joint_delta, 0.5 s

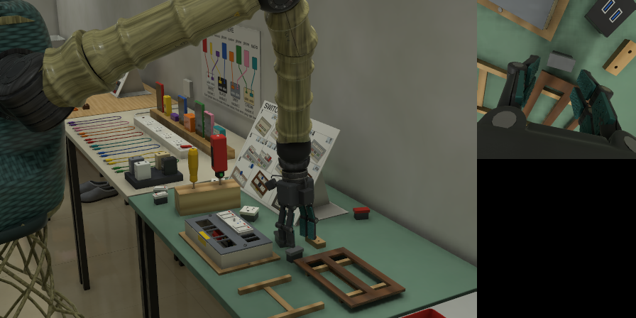R joints 127 40 9 114 -81 -35 -38, 619 -413 76, -1 -8 -100, 100 -4 0, 58. Torso joints 832. Base. Camera -432 -1472 789, 60 73 -32, 77 -64 -2

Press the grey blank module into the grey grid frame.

R495495498498494506508500 B500500500
